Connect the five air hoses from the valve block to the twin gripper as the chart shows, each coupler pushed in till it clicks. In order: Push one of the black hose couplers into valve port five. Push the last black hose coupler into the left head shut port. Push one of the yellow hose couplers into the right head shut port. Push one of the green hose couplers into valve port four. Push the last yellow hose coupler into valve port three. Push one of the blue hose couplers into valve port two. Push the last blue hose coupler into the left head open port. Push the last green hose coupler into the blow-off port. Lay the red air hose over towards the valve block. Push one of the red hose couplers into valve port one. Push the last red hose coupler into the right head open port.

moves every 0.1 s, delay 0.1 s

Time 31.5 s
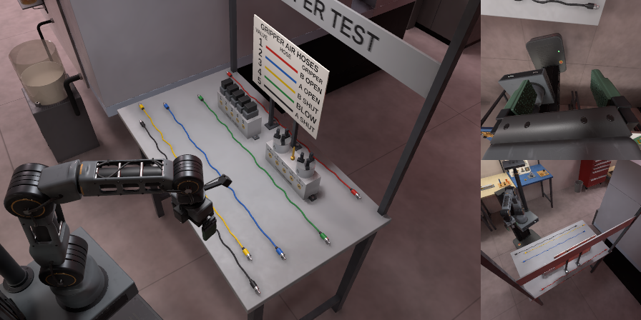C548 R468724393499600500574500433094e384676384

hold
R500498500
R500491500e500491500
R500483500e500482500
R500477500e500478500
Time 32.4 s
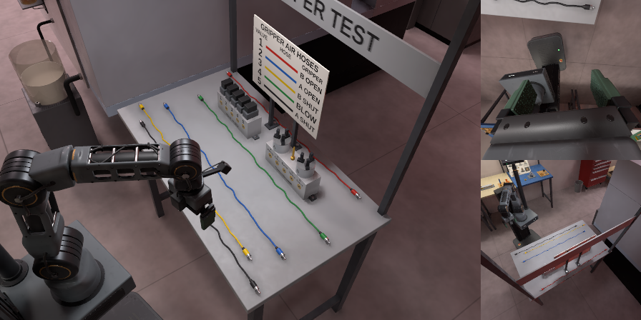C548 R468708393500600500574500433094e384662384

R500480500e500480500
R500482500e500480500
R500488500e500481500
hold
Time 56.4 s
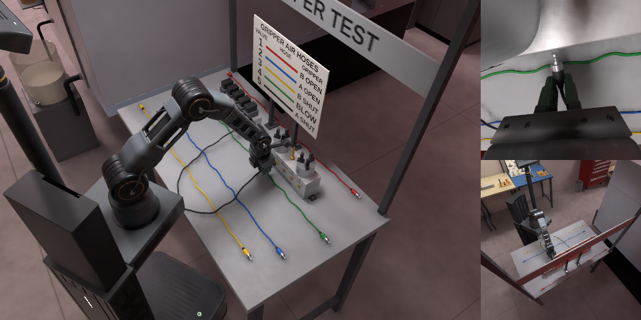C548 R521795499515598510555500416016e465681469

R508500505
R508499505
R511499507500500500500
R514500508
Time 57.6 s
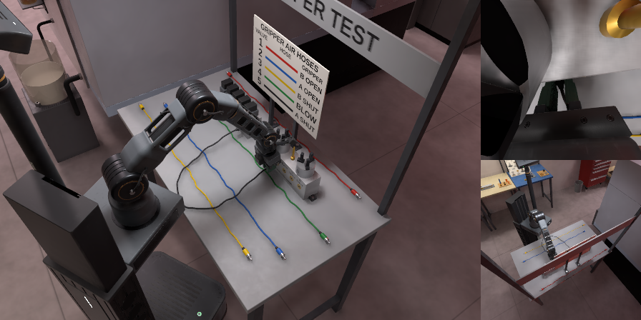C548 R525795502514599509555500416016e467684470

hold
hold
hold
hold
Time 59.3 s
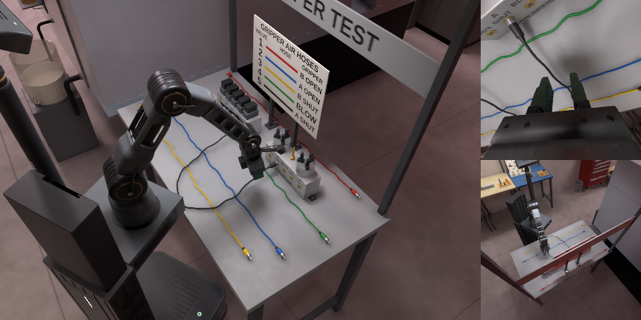C548 R511778477517598504523500403032e451665455

R495500469500519500500
R495501469500518501500
R495501469500518501500
R495501469499518500500
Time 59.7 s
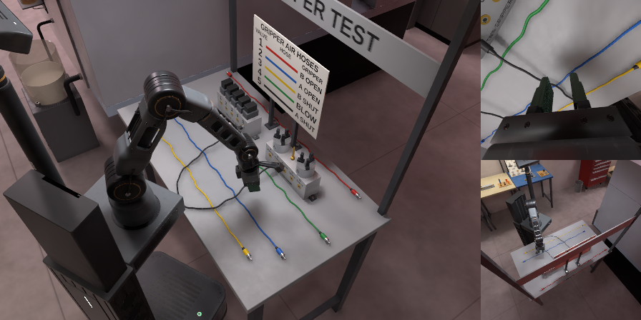C548 R509779463517599500495501400032e450663450

R494500469499518500500
R494501469500518500500
R495502468500518500500
R495502468500518500500
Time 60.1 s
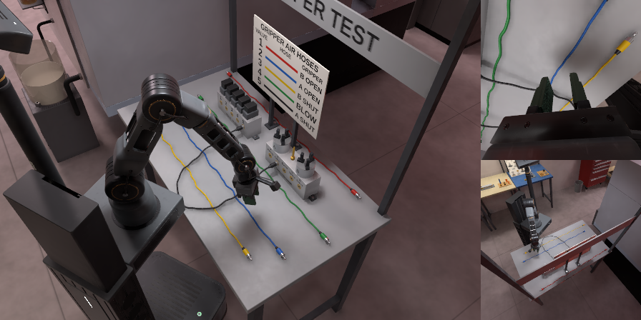C548 R506779448517598495464501407032e448662445

R494504469499517500500
R494506468499518500500
R494508468500518500500
R494510467500518500500
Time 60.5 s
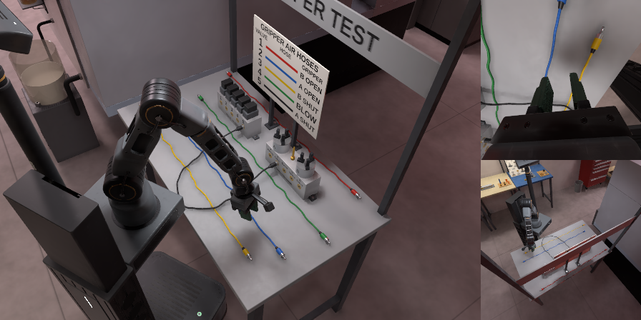C548 R503782434514598490441501420032e449662440

R494515467500518500500
R494519467499517500500
R495518472499515500500
R496516478500511500500
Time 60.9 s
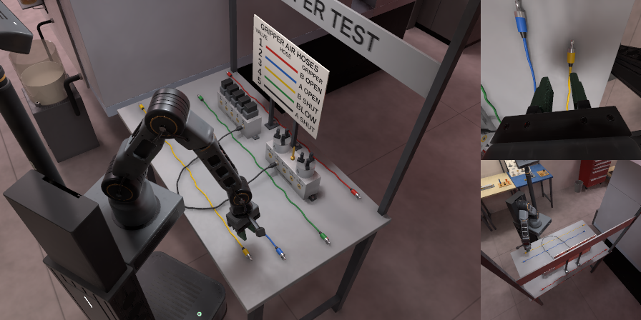C548 R501790421511598487423501437032e455666434

R497510488500506500500
hold
R500499500
hold
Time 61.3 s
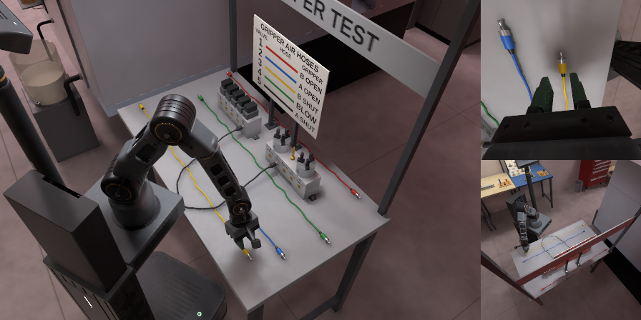C548 R500791419511598486421500439032e457667432

R500502500500501500500
R498511502500504500500
R496520504500506500500
R496524504500505501500
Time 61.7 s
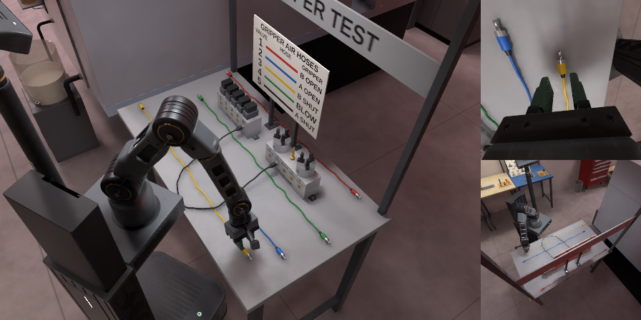C548 R499797420510598486417500444032e460670432

R498522502500504501500
R499517501
R499512500
R500508500
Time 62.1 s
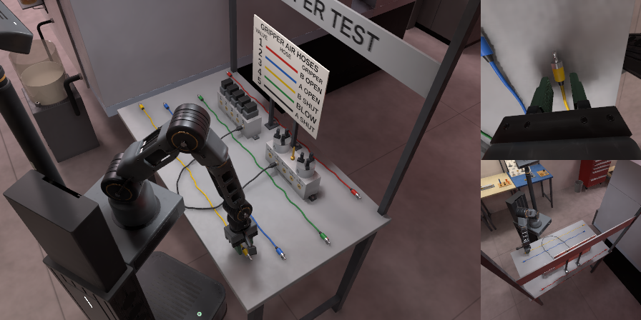C548 R499804420509599485416500446032e466675432

R500505500
R500503500
hold
hold
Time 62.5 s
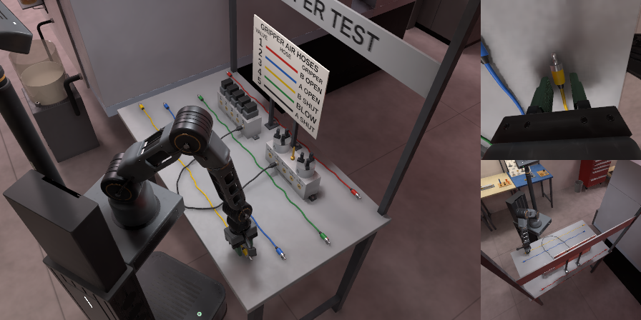C548 R499805420509599485416500446032e467676432

R500501500500500500469
hold
hold
hold
hold
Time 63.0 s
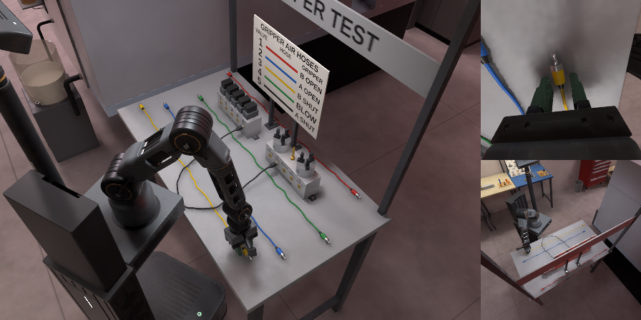C548 R499805420509599485416499446020e467676432

hold
hold
hold
hold
hold
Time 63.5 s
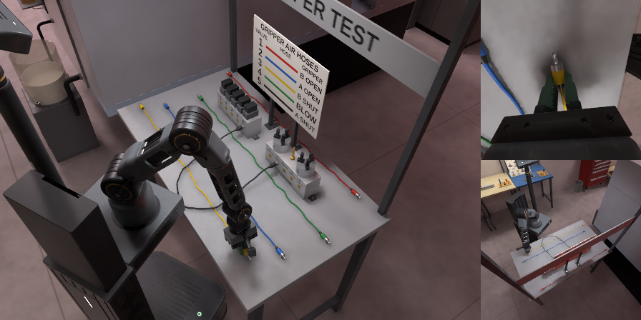C548 R499805420509599485416499446016e467676432

R503488503
R507475507500498499500
R512469514500491500500
R517472520500485500500
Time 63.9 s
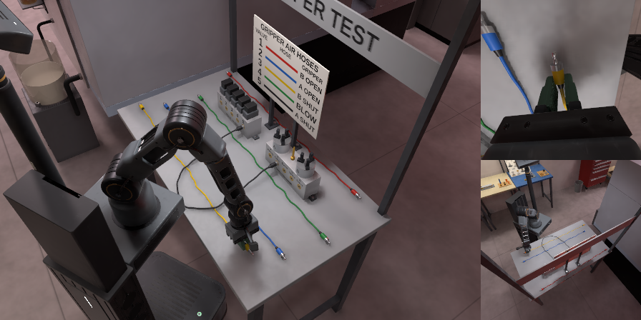C548 R502796423510598486419500441016e461670434

R521481522500483500500
R520489521500482500500
R520493520500481500500
R520495520500481500500
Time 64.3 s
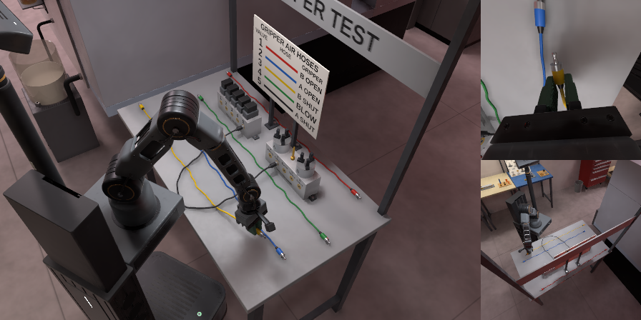C548 R510790432513598489438500421016e460669439

R520495520500481500500
R520495519500481500500
R519495520500481500500
R519495520500481500500
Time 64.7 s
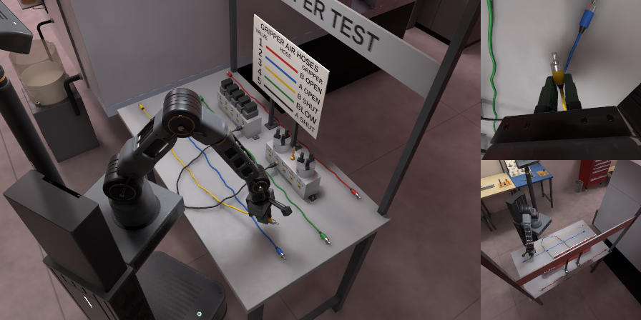C548 R520788442516598494467499406016e462670442

R519495520500481500500
R519496519501481499500
R518496519501481500500
R518495519500481500500
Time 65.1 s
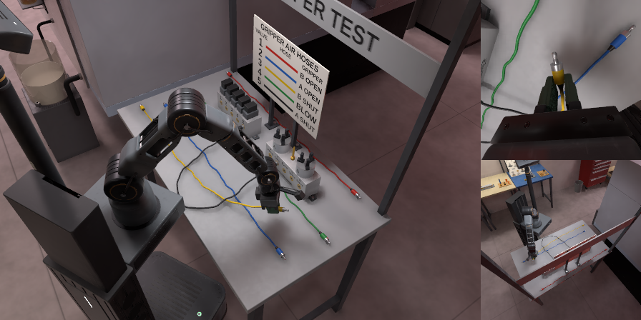C548 R527786450517599498492500400016e464673445

R516496520500481500500
R514497520500481499500
R513497519500481499500
R511498518500481500500
